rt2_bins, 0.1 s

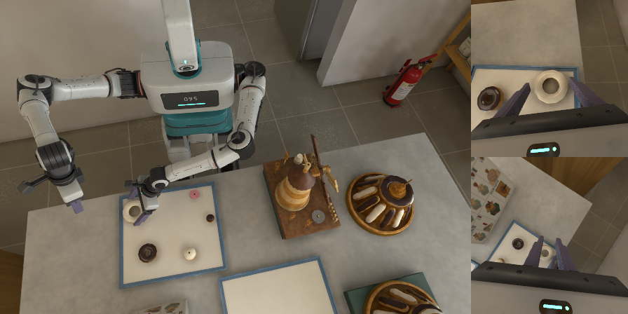R 503 -364 314, 13 -22 -97, -87 -50 0, 32. L 451 -266 47, 15 -55 -82, -97 -26 0, 104. Base. Camera 833 80 1204, -45 6 -89, 10 99 2

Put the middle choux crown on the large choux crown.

0 128 128 128 128 128 128 192 128 127 125 128 128 129 52 128 128 128
